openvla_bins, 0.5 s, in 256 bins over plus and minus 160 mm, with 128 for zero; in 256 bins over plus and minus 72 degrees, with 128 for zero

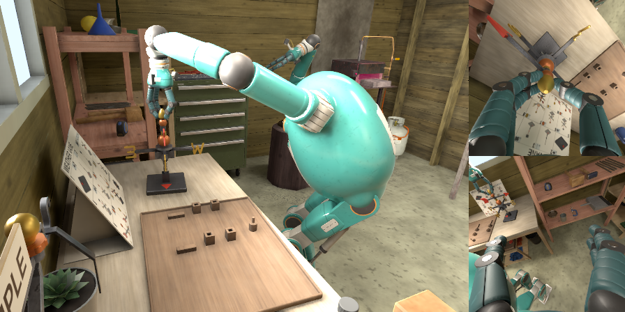R 193 -431 1514, -83 55 -9, -22 -17 96, 126, tips 0 -75 146, 12 74 147, -12 74 147. L -235 -138 1027, -2 93 37, 84 22 -49, 14, tips 0 17 145, 12 -14 146, -12 -15 146. Base. Camera 525, 2 -93 -37

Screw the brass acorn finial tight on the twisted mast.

128 128 128 128 128 128 255 128 128 128 128 128 128 128 128 128 128 128 128 128 128 128 60 128 152 136 128 107 134 128 109 133 128 128 128
